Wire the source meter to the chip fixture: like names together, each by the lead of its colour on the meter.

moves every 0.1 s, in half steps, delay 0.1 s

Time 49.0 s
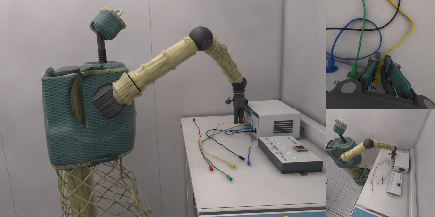C514 R607632697500600500500500600011e543507621

R512498500
R512500500
R514500500
R514500500
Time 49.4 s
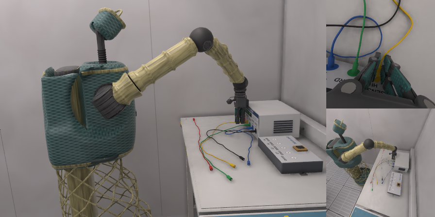C514 R609632697499600500500500600011e543509621

R516500500
R520500499
R522500501
R500502500500500498500
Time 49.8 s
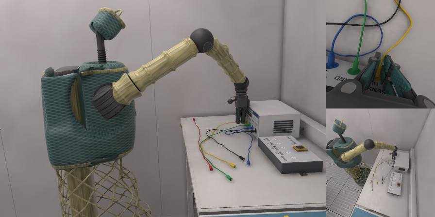C514 R610632697498600500500500600011e544510621

hold
hold
hold
hold
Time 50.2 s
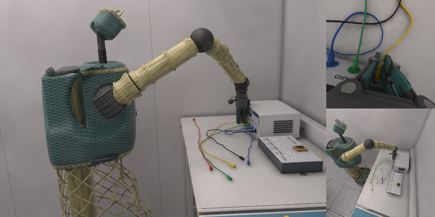C514 R610632697500600500500500600011e543509622

hold
R498498500500500500500
hold
hold
hold
R500500500
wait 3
R498500500500500500518
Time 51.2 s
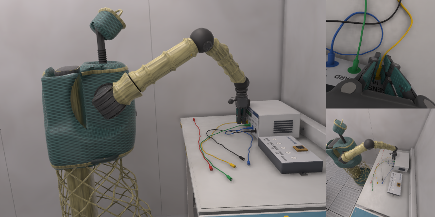C514 R610632697500600500500500600011e543509622

hold
hold
R500498500
hold
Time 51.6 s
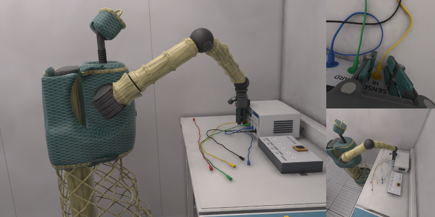C514 R610632697500600500500500600029e543509622

hold
R492486501
R482470500
R474452500
R470440502500496500500
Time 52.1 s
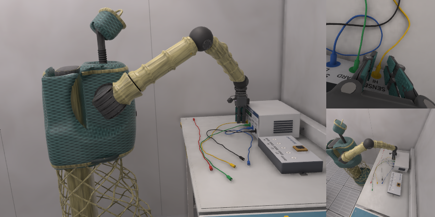C514 R609629697500600500500500600029e542506621

R463432509500482500500
R452434519500468500500e477462479
R444448532500462500500e482472486
R439466545498458502500e486484504
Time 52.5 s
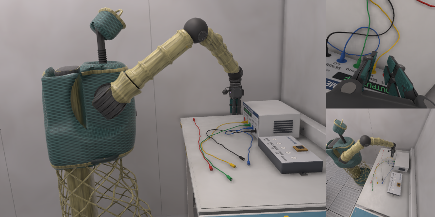C514 R600615699501600500487500599029e536497618

R432488562498452502500e493496519
R426502577500448502500e498504531
R420508582500444502500e501510538
R421510583500442500500e501514540
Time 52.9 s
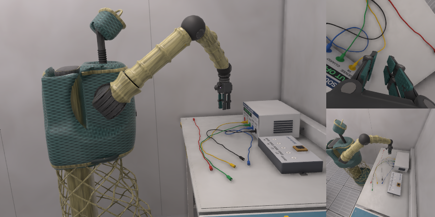C514 R586611712500600499454500589029e534495621

R419512584500442500500
R419510584502442502500
R419510584502442502500
R420514582502442500500e503528550
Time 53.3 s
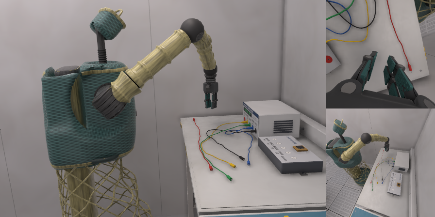C514 R566614733500600500417500555029e533499634

R428526576502446500500
R436538567502450502500
R447554554500454502500
R457566542500460500500
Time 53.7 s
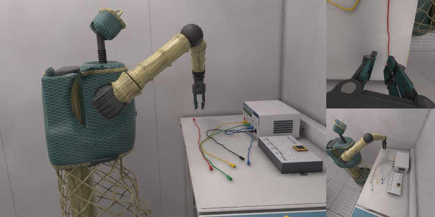C514 R552619747500600500402500522029e534505643

R470568532500476500500e511546537
R481558521502490500500
R487544512
R491530507
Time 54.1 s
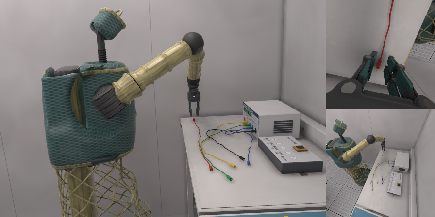C514 R545633755500600500400500502029e536514652

R495512505
hold
hold
hold
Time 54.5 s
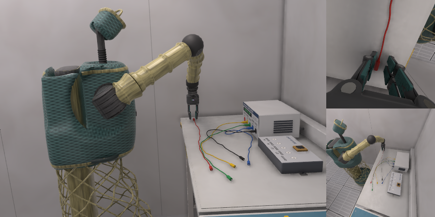C514 R544637756500600500400500502029e536516654

R500500500
hold
R500500500
hold
R500500500500500500492
R502504498
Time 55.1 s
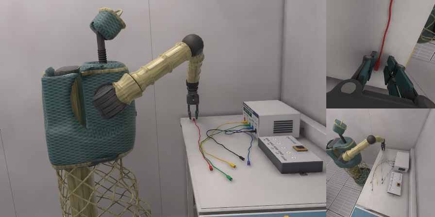C514 R544637756500600500400500502029e536516654

R504508497
R506510497500498500500
R506510497
R504510497
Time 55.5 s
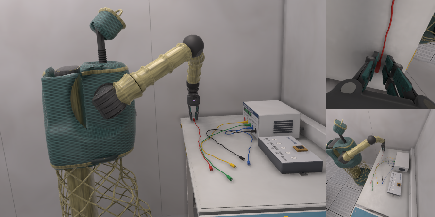C514 R545639755500600500400500501021e536517654

R500508498
R500508500
R500510500
R500510500
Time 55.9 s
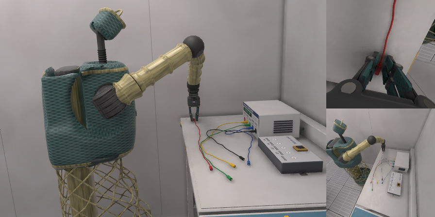C514 R545641755500600500400500501021e537518654

R498508500
R498508500
R500500500
hold
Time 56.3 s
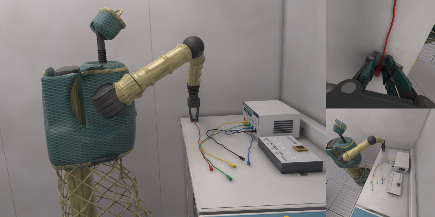C514 R545642755501600500400501501022e537518655

hold
hold
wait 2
R498500500500500500478
hold
